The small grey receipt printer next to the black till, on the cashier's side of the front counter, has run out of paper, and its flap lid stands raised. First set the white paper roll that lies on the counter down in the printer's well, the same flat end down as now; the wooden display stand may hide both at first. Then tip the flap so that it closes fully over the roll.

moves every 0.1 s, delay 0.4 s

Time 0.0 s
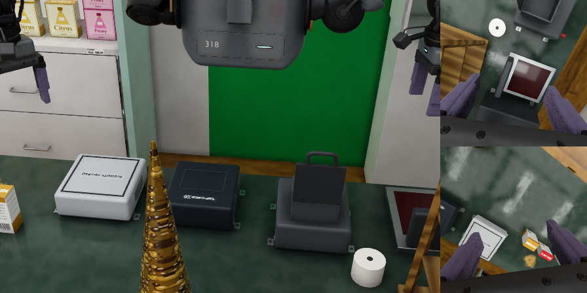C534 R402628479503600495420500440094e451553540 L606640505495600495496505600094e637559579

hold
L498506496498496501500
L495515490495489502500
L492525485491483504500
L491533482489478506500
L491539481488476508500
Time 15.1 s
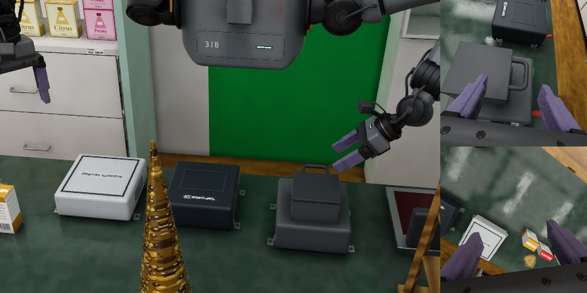C534 R402629479504600495420500440094e451553540 L570689528428568512517500599078e652588566

L507490496
hold
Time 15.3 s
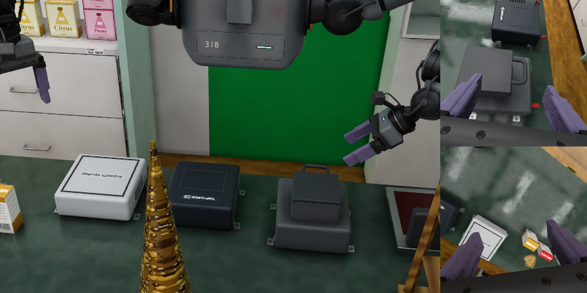C534 R402628479504600495420500440094e451553540 L576681525427567516522500598094e649581568

hold
hold
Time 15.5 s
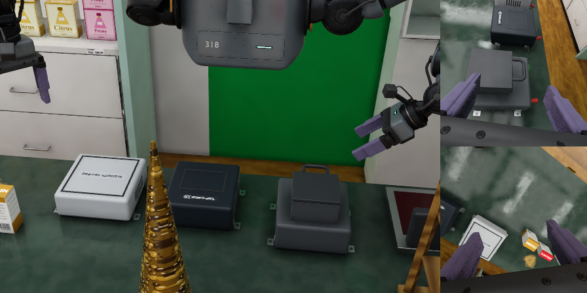C534 R402628479504600495420500440094e451553540 L579676523427566520526500597094e648577569

hold
hold
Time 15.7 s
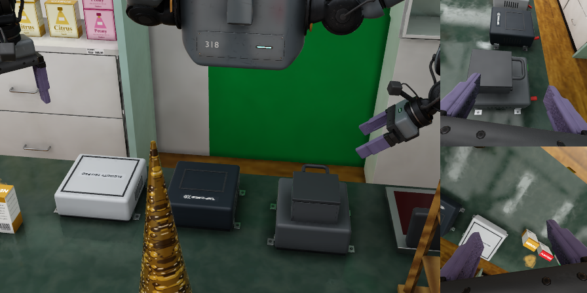C534 R402628479504600495420500440094e451553540 L581674522428566521527500596094e647575569

hold
hold
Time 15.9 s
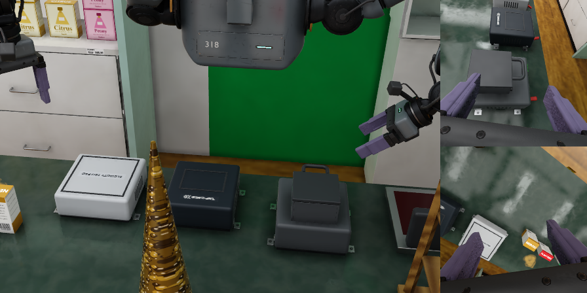C534 R402628479503600495420500440094e451553540 L580674523427566521527499596094e647575569

hold
hold
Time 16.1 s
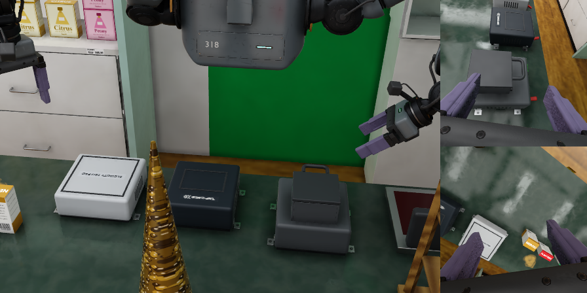C534 R402628479503600495420500440094e451553540 L580674523427566521527499596094e647576569

hold
hold
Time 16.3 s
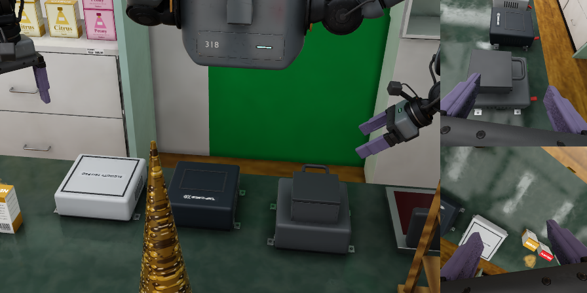C534 R402628479503600495420500440094e451553540 L580674523427566521527499596094e647576569

hold
hold
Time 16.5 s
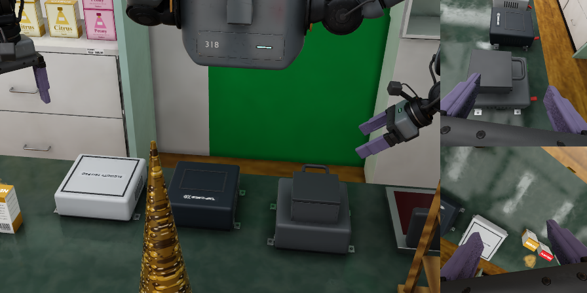C534 R402628479503600495420500440094e451553540 L580674523427566521527499596094e647576569

done
